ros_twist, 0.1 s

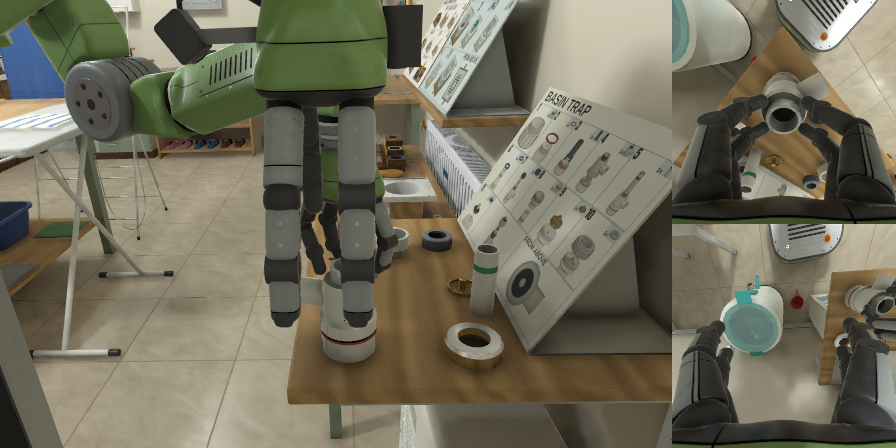R 364 -187 264, 0 0 -100, 14 99 0, 126, tips 18 -74 147, 18 74 147, -18 74 147, -18 -74 147. L 393 37 119, 1 0 -100, -61 79 -1, 36, tips 18 26 146, 18 -26 147, -18 -26 146, -18 26 147. Base. Camera 348 -464 394, 6 91 -40, 100 -8 -3

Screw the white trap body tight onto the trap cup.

right_twist: {linear: {x: 0.000, y: 0.000, z: 0.000}, angular: {x: 0.00, y: 0.00, z: 0.00}}
right_gripper: {position: 0.126}
right_thumb: {thumb_x: 0.000, thumb_y: 0.000, thumb_z: 0.000}
right_index: {index_x: 0.000, index_y: 0.000, index_z: 0.000}
right_middle: {middle_x: 0.000, middle_y: 0.000, middle_z: 0.000}
right_ring: {ring_x: 0.000, ring_y: 0.000, ring_z: 0.000}
left_twist: {linear: {x: 0.000, y: -0.001, z: 0.003}, angular: {x: -0.04, y: -0.02, z: 2.13}}
left_gripper: {position: 0.036}
left_thumb: {thumb_x: 0.000, thumb_y: 0.000, thumb_z: 0.000}
left_index: {index_x: 0.000, index_y: 0.000, index_z: 0.000}
left_middle: {middle_x: 0.000, middle_y: 0.000, middle_z: 0.000}
left_ring: {ring_x: 0.000, ring_y: 0.000, ring_z: 0.000}
cmd_vel: {linear: {x: 0.000, y: 0.000}, angular: {z: 0.00}}
